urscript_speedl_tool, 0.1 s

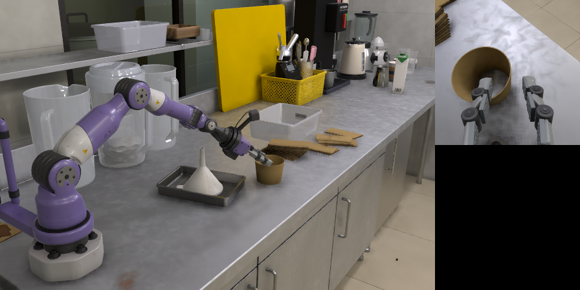R 129 470 1167, 76 57 31, 32 10 -94, 34. Camera 1410, 0 35 94, 100 0 0

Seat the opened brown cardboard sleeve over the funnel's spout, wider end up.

speedl(in_tool([0.000, 0.002, 0.093, 0.00, 0.00, 0.00]), a=5)
rq_move(150)
